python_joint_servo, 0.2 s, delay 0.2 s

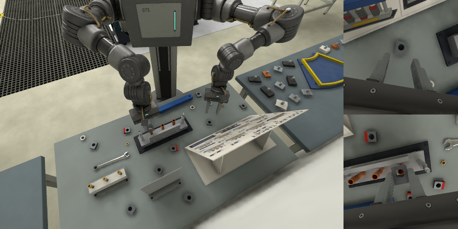R joints 108 3 -118 72 -62 18 -42, 638 -57 129, 16 7 -98, 41 -91 0, 27. L joints 104 40 -115 118 -62 -16 -26, 533 254 74, 34 -7 -94, -19 -98 0, 42. Torso joints 696. Base. Camera 961 40 741, -53 1 -85, 3 100 -1
right.servo_j([1.889, 0.047, -2.066, 1.260, -1.076, 0.316, -0.727])
right.gripper.move(0.027)
left.servo_j([1.811, 0.706, -2.007, 2.064, -1.085, -0.286, -0.461])
left.gripper.move(0.042)
torso.move(0.696)
base.move(0.000, 0.000, 0.000)

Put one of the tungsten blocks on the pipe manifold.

right.servo_j([1.869, 0.049, -2.069, 1.265, -1.066, 0.296, -0.723])
right.gripper.move(0.000)
left.servo_j([1.811, 0.706, -2.007, 2.065, -1.086, -0.286, -0.460])
